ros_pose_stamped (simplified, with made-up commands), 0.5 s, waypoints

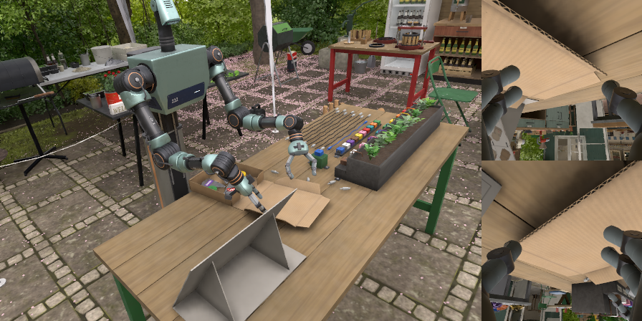R 614 -141 80, 37 39 -84, -78 62 -6, 82, tips 0 -50 146, 12 49 147, -12 49 146. L 647 130 84, 46 -47 -75, 75 66 5, 82, tips 0 50 146, 12 -49 147, -12 -49 147. Base. Camera 1219 -948 832, -57 67 -48, 79 61 -8
right_pose: {position: {x: 0.6138, y: -0.1413, z: 0.0804}, orientation: {x: -0.426, y: 0.860, z: 0.095, w: 0.265}}
right_gripper: {position: 0.0816}
right_thumb: {thumb_x: 0.0000, thumb_y: -0.0499, thumb_z: 0.1460}
right_index: {index_x: 0.0115, index_y: 0.0490, index_z: 0.1468}
right_middle: {middle_x: -0.0115, middle_y: 0.0485, middle_z: 0.1465}
left_pose: {position: {x: 0.6468, y: 0.1296, z: 0.0843}, orientation: {x: 0.392, y: 0.851, z: -0.123, w: 0.328}}
left_gripper: {position: 0.0815}
left_thumb: {thumb_x: 0.0000, thumb_y: 0.0498, thumb_z: 0.1456}
left_index: {index_x: 0.0115, index_y: -0.0489, index_z: 0.1465}
left_middle: {middle_x: -0.0115, middle_y: -0.0488, middle_z: 0.1467}
base: {forward: 0.0000, left: 0.0000, turn_left: 0.000}

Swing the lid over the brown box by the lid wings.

right_pose: {position: {x: 0.6517, y: -0.1270, z: 0.0376}, orientation: {x: -0.427, y: 0.859, z: 0.092, w: 0.268}}
right_gripper: {position: 0.0811}
right_thumb: {thumb_x: 0.0000, thumb_y: -0.0502, thumb_z: 0.1460}
right_index: {index_x: 0.0115, index_y: 0.0487, index_z: 0.1468}
right_middle: {middle_x: -0.0115, middle_y: 0.0483, middle_z: 0.1465}
left_pose: {position: {x: 0.6513, y: 0.1206, z: 0.0375}, orientation: {x: 0.392, y: 0.850, z: -0.122, w: 0.329}}
left_gripper: {position: 0.0811}
left_thumb: {thumb_x: 0.0000, thumb_y: 0.0500, thumb_z: 0.1456}
left_index: {index_x: 0.0115, index_y: -0.0491, index_z: 0.1466}
left_middle: {middle_x: -0.0115, middle_y: -0.0484, middle_z: 0.1467}
